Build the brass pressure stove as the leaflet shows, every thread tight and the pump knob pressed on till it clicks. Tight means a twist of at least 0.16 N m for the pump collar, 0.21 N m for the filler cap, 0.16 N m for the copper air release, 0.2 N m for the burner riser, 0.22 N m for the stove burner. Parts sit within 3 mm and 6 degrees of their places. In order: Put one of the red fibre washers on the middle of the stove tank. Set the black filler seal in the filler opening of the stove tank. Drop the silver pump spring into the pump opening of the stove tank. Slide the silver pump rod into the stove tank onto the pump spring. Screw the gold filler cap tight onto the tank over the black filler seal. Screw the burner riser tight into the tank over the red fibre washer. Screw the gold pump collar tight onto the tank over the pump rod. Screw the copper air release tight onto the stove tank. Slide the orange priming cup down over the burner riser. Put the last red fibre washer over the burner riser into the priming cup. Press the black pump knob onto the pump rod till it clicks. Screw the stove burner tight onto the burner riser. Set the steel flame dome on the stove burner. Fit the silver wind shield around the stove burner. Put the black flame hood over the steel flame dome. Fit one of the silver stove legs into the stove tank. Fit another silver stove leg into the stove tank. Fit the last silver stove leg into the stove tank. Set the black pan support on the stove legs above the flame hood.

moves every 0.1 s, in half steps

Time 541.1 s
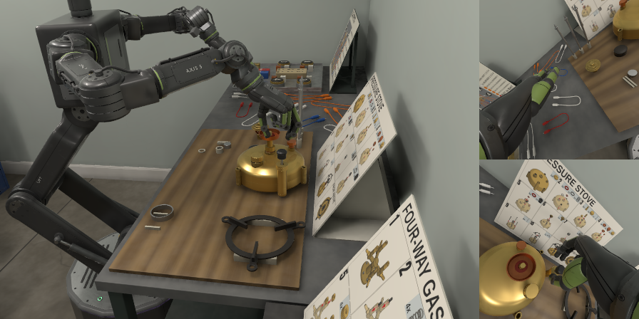C528 R519609484501600500598499481037t515521624i524573625m506573625r490541565l479539559e429567449 L486606606494600500402494519029t555396574i527357597m505347602r483355597l460377585e440569683

R491482607500436500500
R491488610500436500500e525498517
R486494608500436500500e531500522
R485496610501436499500e536500526
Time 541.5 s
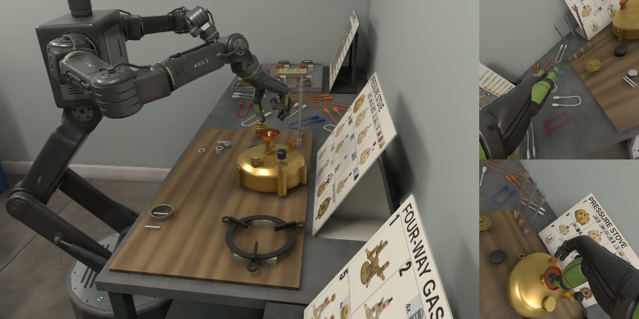C528 R517607509501600499594500534037t515521624i524573625m506573625r490540566l479539559e434567453 L486606606494600500402494519029t555396574i527357597m505347602r483355597l460377585e440569683

R486500608503436500500
R486504606501436501500
R488506607500436500500
R489512605500436500500
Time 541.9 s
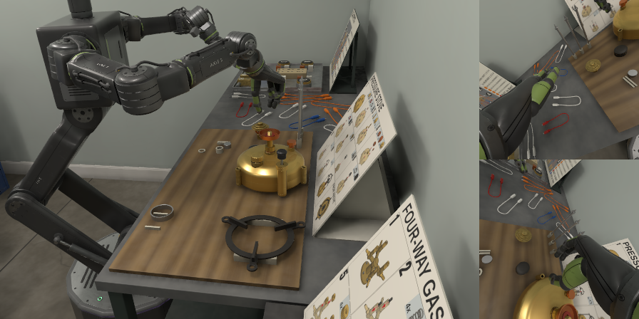C528 R514608532500600500568500574037t515521624i524573625m506573625r490540566l479539559e444569462 L486606606494600500402495519029t555396574i527357597m505347602r483355597l460377585e441569683

R489516605501436499500
R488520604501436499500
R486528603500438500500e550516579
R489534597500442500500
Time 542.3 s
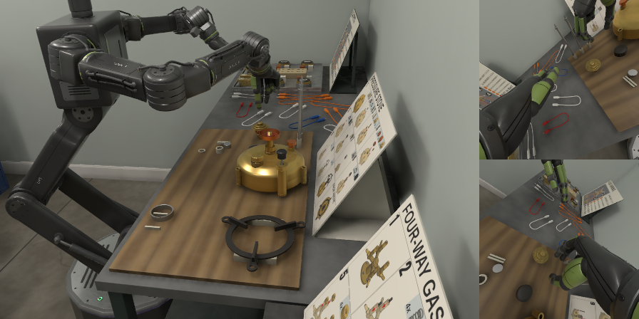C528 R512613554500600500527500596037t515521624i524573625m506573625r490540566l479539559e455573477 L486606606494600500402494519029t555396574i527357597m505347602r483355597l460377585e441569683

R491546583501450499500
R491554561501462499500
R493546534500478500500
R497538513500492500500
